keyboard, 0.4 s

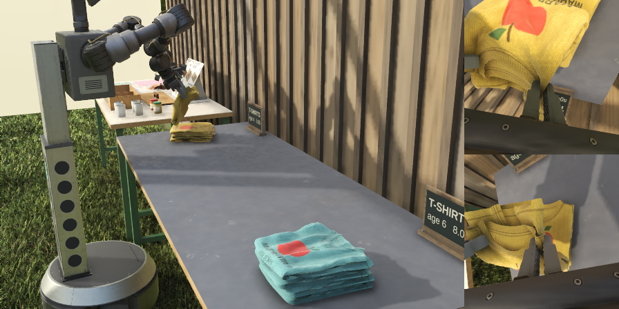R -251 436 2445, 45 81 38, 27 28 -92, 8. L -255 435 2574, 53 81 -27, 7 28 96, 8. Base. Camera 673, -1 29 96, 100 3 0

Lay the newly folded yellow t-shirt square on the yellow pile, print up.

R> a14 f17 w6 e4 L> a9 f17 w6 e4
